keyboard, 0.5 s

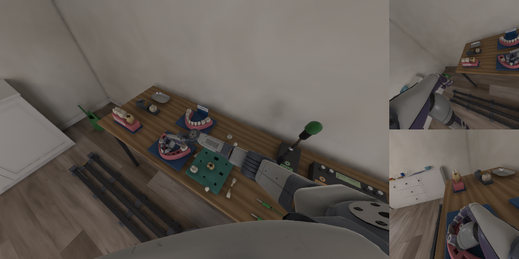R -179 678 423, -63 64 -44, -58 0 82, 9, tips 15 30 125, 15 64 125, 6 43 71, -10 41 62, -22 39 56. L -510 246 151, 0 100 0, 19 0 -98, 96, tips 15 12 123, 21 -106 124, 4 -106 125, -13 -107 122, -28 -104 102. Base. Head -11 50. Camera 744, 0 76 65, 100 0 0

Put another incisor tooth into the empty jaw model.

R> d9 r18 s6 i2 q1 l3 z6 thumb 0 -4 0 index 0 4 0 middle 0 0 2 ring 0 -1 3 little 0 -1 4
